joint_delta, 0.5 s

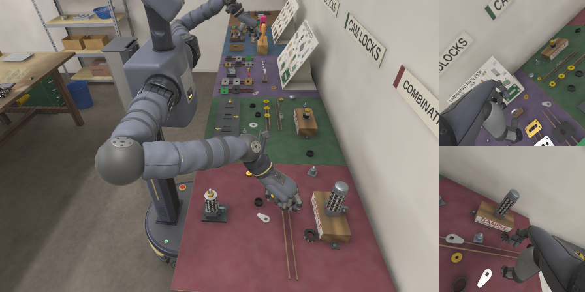R joints -23 105 10 126 55 -55 76, 465 -391 113, 0 0 -100, 95 -31 0, 49, tips 15 15 124, 24 79 126, 6 79 125, -10 40 66, -22 39 60. L joints 98 114 -69 118 101 -80 0, 330 498 274, 0 0 -100, -99 10 0, 29, tips 16 -16 107, 16 -78 108, 6 -43 74, -10 -41 66, -21 -39 60. Torso joints 686. Camera 375 -871 753, -13 74 -66, 99 13 -5

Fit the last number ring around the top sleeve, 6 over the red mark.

R309653616407524461762501t500500500i500500499m500500500r500500500l500500500 L500500500498501500499499t500500500i500500500m500500500l500500500
